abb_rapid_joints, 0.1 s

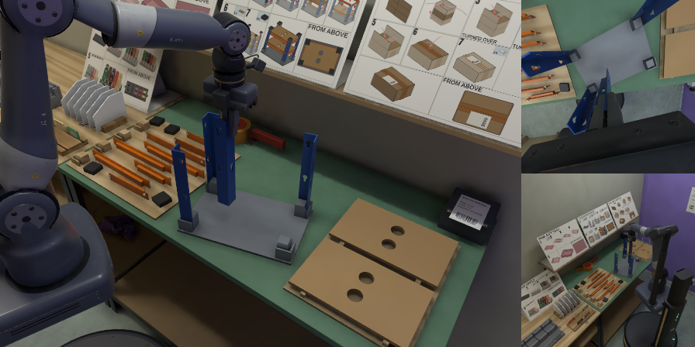R joints 1 25 79 0 76 -29, 503 -3 306, 0 1 -100, 48 -88 -1, 3. Torso joints 541. Base. Camera 120 -721 817, 43 66 -62, 85 -53 2
MoveAbsJ [0.6,24.6,79.3,0.4,76.3,-29.2], vmax, fine, tool0;
g_MoveTo 2.9;
Set_torso [540.5];
Set_base [0.0,0.0,0.0];

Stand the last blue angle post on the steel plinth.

MoveAbsJ [6.7,28.3,74.7,0.2,76.9,-40.2], vmax, fine, tool0;
g_MoveTo 0.0;
Set_base [0.0,-0.1,0.0];
